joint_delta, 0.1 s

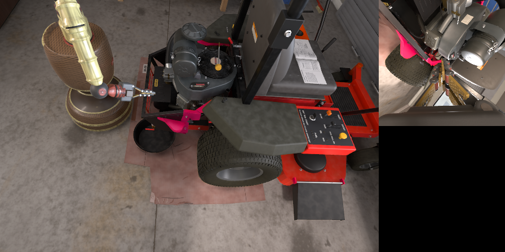R joints 64 28 33 89 77 66 -90, 507 -409 755, 81 36 -46, 13 65 75, 0. Torso joints 18. Camera 613 -1182 1727, 10 51 -86, 99 -1 11

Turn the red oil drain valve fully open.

R534496528533526464504501
